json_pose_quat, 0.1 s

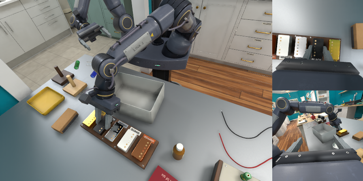R 383 -167 177, 48 86 -15, 86 -50 -10, 110. L 707 5 38, 43 -8 -90, -19 -98 0, 37. Camera 889 276 502, -59 -34 -74, -38 92 -12
{"right": {"position": [0.383, -0.167, 0.177], "rotation": [0.358, -0.674, -0.349, -0.543], "gripper": 0.110}, "left": {"position": [0.707, 0.005, 0.038], "rotation": [0.022, 0.970, -0.092, 0.225], "gripper": 0.037}}

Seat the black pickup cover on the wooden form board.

{"right": {"rotation": [0.358, -0.674, -0.349, -0.544]}, "left": {"rotation": [0.021, 0.970, -0.092, 0.224], "gripper": 0.047}}
